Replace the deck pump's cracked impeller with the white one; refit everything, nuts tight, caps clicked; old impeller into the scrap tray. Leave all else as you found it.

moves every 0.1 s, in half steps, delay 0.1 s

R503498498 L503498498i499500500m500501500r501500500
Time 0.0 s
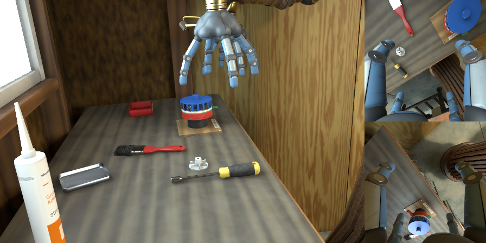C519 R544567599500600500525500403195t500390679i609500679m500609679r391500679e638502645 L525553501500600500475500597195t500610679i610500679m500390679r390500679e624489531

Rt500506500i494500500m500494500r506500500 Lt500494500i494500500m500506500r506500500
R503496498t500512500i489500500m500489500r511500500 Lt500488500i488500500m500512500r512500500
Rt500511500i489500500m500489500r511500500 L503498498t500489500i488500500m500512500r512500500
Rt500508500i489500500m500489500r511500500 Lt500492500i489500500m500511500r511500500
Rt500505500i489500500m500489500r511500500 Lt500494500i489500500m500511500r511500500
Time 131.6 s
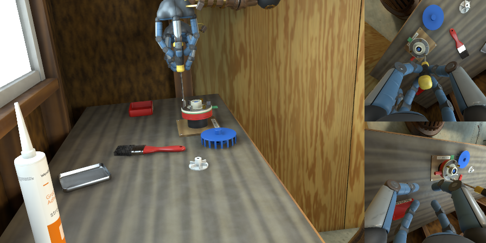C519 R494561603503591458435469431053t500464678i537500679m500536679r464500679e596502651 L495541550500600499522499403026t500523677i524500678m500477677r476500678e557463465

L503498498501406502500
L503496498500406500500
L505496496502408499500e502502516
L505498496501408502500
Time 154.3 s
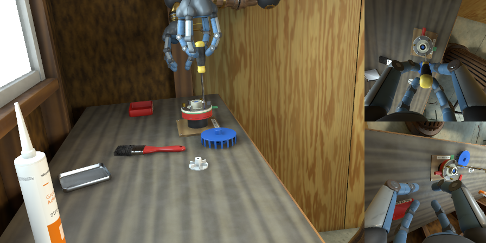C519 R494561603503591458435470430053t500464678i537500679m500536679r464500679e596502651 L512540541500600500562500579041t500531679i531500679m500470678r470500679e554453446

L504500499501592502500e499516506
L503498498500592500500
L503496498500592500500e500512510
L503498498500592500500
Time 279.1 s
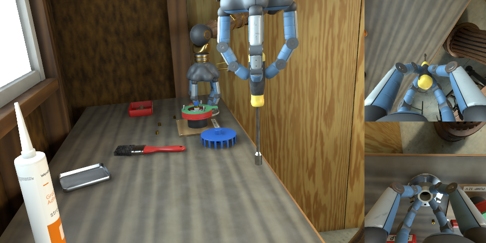C519 R515603592500600499435499424033t500473678i527500678m500526678r474500678e600509650 L535535413500600500521500598026t500523677i522500678m501477678r479500677e611443344

Lt502484491
Lt502484491
Lt502484491
Lt502484491
Lt502484491
Lt502484491
Lt502484491
R502494499 Lt502484491
Lt502484491
R503496498 Lt502484491
Lt502484491
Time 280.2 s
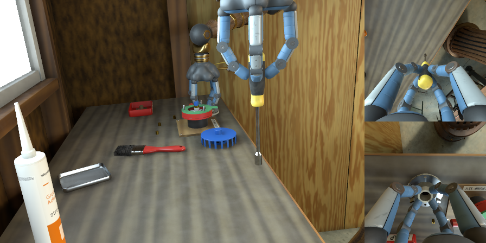C519 R515603592500600499435499424033t500473678i527500678m500526678r474500678e600509650 L535535413500600500521500598026t500523677i522500678m501477678r479500677e611443344

Lt502484491
R502492499 Lt502484491
R502480499 Lt502484491
R502464499 Lt502484491
R502450496 Lt502484491m500523486
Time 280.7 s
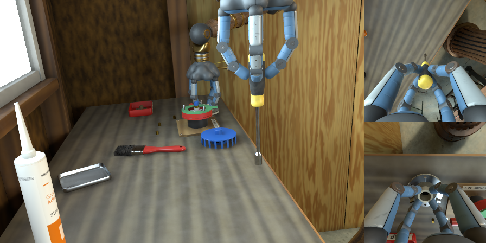C519 R515600592500600499435499424033t500473678i527500678m500526678r474500678e600507651 L535535413500600500521500598026t500523677i522500678m501477678r479500677e611443344

R502438489 Lt502484491
R500432483 Lt502484491
R497432472e470468500 Lt502484491
R493434463 Lt502484491
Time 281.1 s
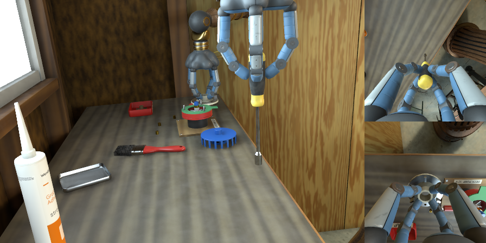C519 R515587589499600499435499424033t500473678i527500678m500526678r474500678e597501652 L535535413500600500521500598026t500523677i522500678m500477678r479500677e611443344

R493440456 Lt502484491
R491446447 Lt502484491
R490452443 Lt502484491
R488460439 Lt502484491
